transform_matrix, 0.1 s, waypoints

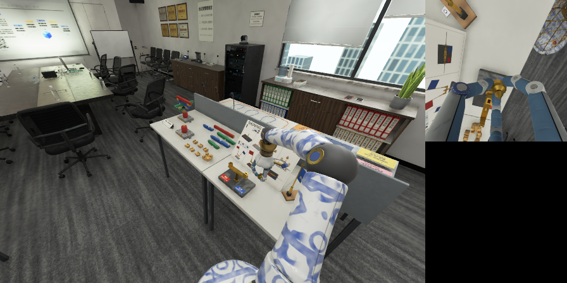R 514 -261 181, 1 -3 -100, -22 98 -3, 21, tips 0 -14 146, 19 11 146, -18 11 146. Base. Camera 25 128 799, 79 -21 -58, -26 -97 0
matrix: -0.976 -0.216 0.005 0.514 -0.216 0.976 -0.032 -0.261 0.002 -0.033 -0.999 0.181; gripper: 0.021; thumb: 0.000 -0.014 0.146; index: 0.019 0.011 0.146; middle: -0.018 0.011 0.146
base: 0.000 0.000 0.000

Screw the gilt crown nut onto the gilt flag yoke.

matrix: -0.742 -0.670 0.023 0.597 -0.671 0.741 -0.028 -0.221 0.001 -0.036 -0.999 0.181; gripper: 0.007; thumb: 0.000 -0.005 0.141; index: 0.005 0.003 0.139; middle: -0.005 0.004 0.140
base: 0.001 0.000 0.000
